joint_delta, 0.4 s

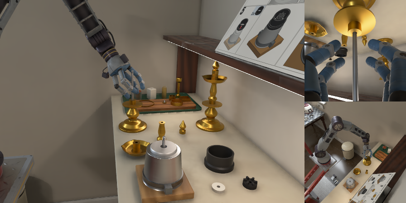R joints 35 33 104 -50 58 36, 644 -443 156, -40 -52 -76, 79 -61 0, 47, tips 19 -33 147, 18 31 146, -18 28 147, -18 -29 146. Torso joints 380. Base. Camera -249 -338 426, 93 -18 -33, -19 -98 2

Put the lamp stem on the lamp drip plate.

R570429508547481380499t500502500i500500500m500502500r500498500 B500500500
